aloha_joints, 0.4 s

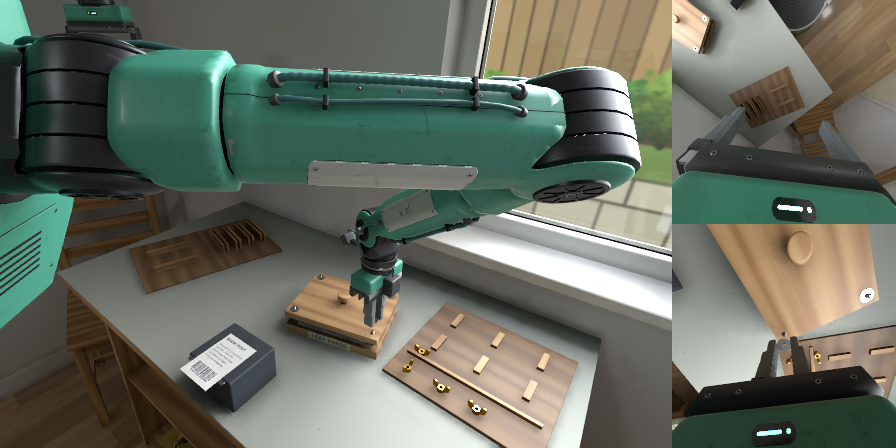R joints 62 91 -102 112 -107 54 -21, 354 -534 101, 0 0 -100, 75 -67 0, 19. L joints 113 16 -93 80 111 -97 65, 606 19 541, 0 0 -100, 0 100 0, 110. Torso joints 825. Base. Camera -252 -444 614, 90 -1 -45, -1 -100 1
[1.973, 0.288, -1.620, 1.404, 1.940, -1.698, 1.131, 1.00, 1.089, 1.586, -1.780, 1.961, -1.866, 0.937, -0.371, 0.18, 0.825, 0.000, 0.000, 0.000]

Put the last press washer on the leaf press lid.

[1.973, 0.288, -1.620, 1.405, 1.940, -1.698, 1.132, 1.00, 1.052, 1.546, -1.800, 1.919, -1.889, 0.883, -0.354, 0.16, 0.825, 0.000, 0.000, 0.000]
